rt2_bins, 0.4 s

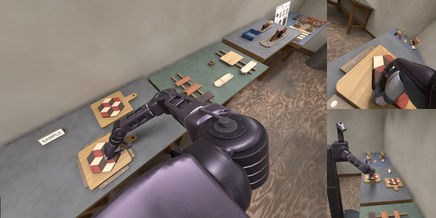R 371 68 29, -9 1 -100, 4 100 0, 21, tips 14 16 91, 14 62 92, 5 37 53, -9 35 47, -18 35 43. Base. Head -40 57. Camera 104 -47 704, 41 -35 -84, -64 -77 0

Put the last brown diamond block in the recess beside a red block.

0 128 128 130 128 128 128 170 128 118 130 127 138 130 128 128 128 128 128 128 128 128 128 128 128 128 128 128
